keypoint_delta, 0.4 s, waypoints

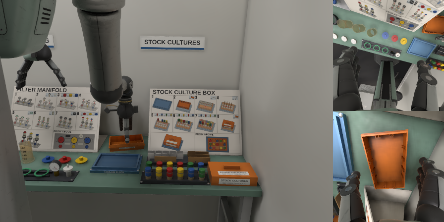R -182 465 1059, 0 100 -1, -19 1 98, 126, tips 0 -75 145, 23 74 147, 0 74 147, -23 74 147. L -464 196 902, 0 100 0, 98 0 19, 126, tips 0 76 145, 23 -74 147, 0 -74 147, -23 -74 147. Base. Camera 529, 0 32 95, 100 -1 0

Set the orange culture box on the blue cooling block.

R500502499501501501500499501 L501499499 B500500500
